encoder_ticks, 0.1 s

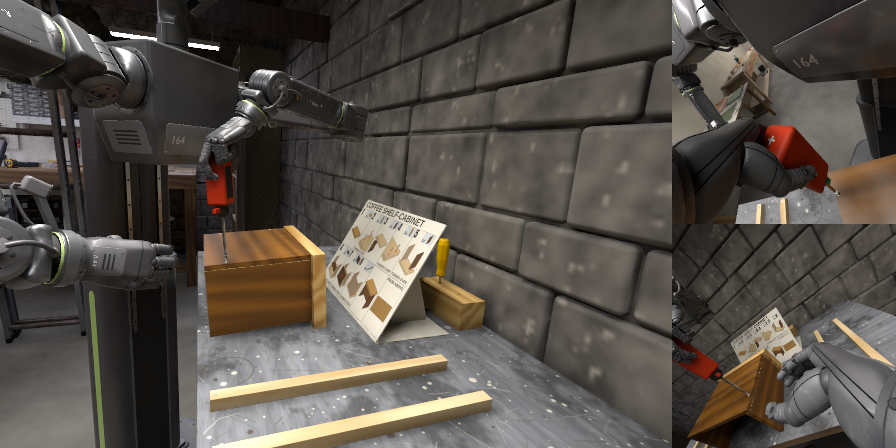R joints -52 108 -11 105 21 62 111, 282 -279 249, -47 85 -22, 88 45 -13, 30, tips 12 18 104, 18 61 105, 3 61 106, -10 62 102, -23 63 92. L joints 83 20 -82 130 97 -64 -10, 239 -64 352, -4 5 -100, 48 88 3, 31, tips 34 -19 103, 15 -67 105, 4 -58 103, -9 -36 47, -18 -35 42. Torso joints 842. Base. Camera 740 -671 406, -37 91 -19, 92 39 5
1454,3281,1919,3246,2290,2752,3307,30,12,18,104,18,61,105,3,61,106,-10,62,102,-23,63,92,2988,2280,1115,3524,3153,1319,1933,31,34,-19,103,15,-67,105,4,-58,103,-9,-36,47,-18,-35,42,842,0,0,2048

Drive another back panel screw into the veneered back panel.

1455,3282,1919,3246,2291,2752,3308,30,12,18,104,17,61,106,3,61,106,-10,62,102,-23,63,92,2984,2280,1107,3522,3149,1317,1930,16,25,-48,93,16,-50,102,4,-48,100,-9,-36,47,-18,-35,43,842,0,0,2048
